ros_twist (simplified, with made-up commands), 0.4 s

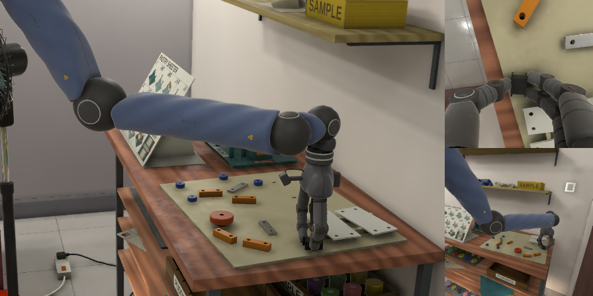R 367 -983 796, -1 0 -100, 79 61 0, 22, tips 0 -23 176, 15 22 178, -15 22 178. Base. Camera -1007 -1558 1464, 82 49 -30, 52 -85 4

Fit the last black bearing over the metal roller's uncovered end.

twist: {linear: {x: 0.044, y: 0.056, z: 0.073}, angular: {x: -0.01, y: 0.02, z: -0.36}}
gripper: {position: 0.008}
thumb: {thumb_x: 0.000, thumb_y: 0.000, thumb_z: 0.000}
index: {index_x: 0.000, index_y: 0.000, index_z: 0.000}
middle: {middle_x: 0.000, middle_y: 0.000, middle_z: 0.000}
cmd_vel: {linear: {x: 0.000, y: 0.000}, angular: {z: 0.000}}
